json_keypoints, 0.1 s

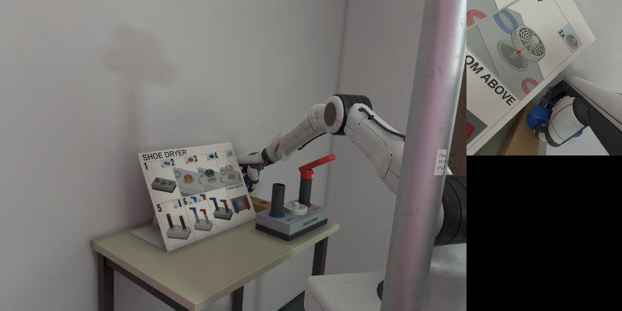R 959 123 74, 38 -1 -92, 72 63 29, 41, tips 21 34 177, 34 96 178, 9 98 178, -14 57 86, -30 57 77. Camera -451 497 481, 96 -22 -19, -22 -97 6
{"arm": {"points": [913.4, 124.2, 184.5, 937.2, 104.1, 64.7, 981.2, 142.2, 82.5], "thumb": [21.2, 34.4, 176.7], "index": [33.8, 95.5, 178.0], "middle": [9.3, 97.7, 177.6], "ring": [-13.7, 57.4, 86.0], "little": [-30.0, 57.3, 77.4]}}

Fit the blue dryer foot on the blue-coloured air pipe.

{"arm": {"points": [913.1, 124.6, 188.2, 942.3, 109.0, 70.5, 975.8, 138.1, 84.1], "thumb": [23.5, 60.6, 169.8], "index": [32.4, 83.8, 175.2], "middle": [8.5, 86.1, 174.0], "ring": [-14.2, 58.3, 82.5], "little": [-29.9, 58.2, 74.7]}}
